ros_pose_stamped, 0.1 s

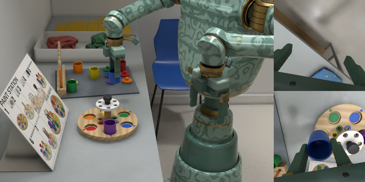R 418 -169 194, 1 -1 -100, 17 99 -1, 46. L 410 370 272, 1 0 -100, 0 100 0, 110. Base. Camera 1136 1109 843, -49 -75 -45, -84 54 1
right_pose: {position: {x: 0.4177, y: -0.1690, z: 0.1940}, orientation: {x: 0.085, y: 0.996, z: -0.004, w: 0.006}}
right_gripper: {position: 0.0464}
left_pose: {position: {x: 0.4098, y: 0.3698, z: 0.2720}, orientation: {x: 0.000, y: 1.000, z: -0.001, w: 0.005}}
left_gripper: {position: 0.1100}
base: {forward: 0.0000, left: 0.0000, turn_left: 0.000}

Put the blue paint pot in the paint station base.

right_pose: {position: {x: 0.4272, y: -0.1149, z: 0.1970}, orientation: {x: 0.122, y: 0.992, z: 0.002, w: 0.007}}
right_gripper: {position: 0.0414}
left_pose: {position: {x: 0.4096, y: 0.3698, z: 0.2719}, orientation: {x: 0.000, y: 1.000, z: -0.001, w: 0.004}}
base: {forward: 0.0001, left: 0.0000, turn_left: 0.000}
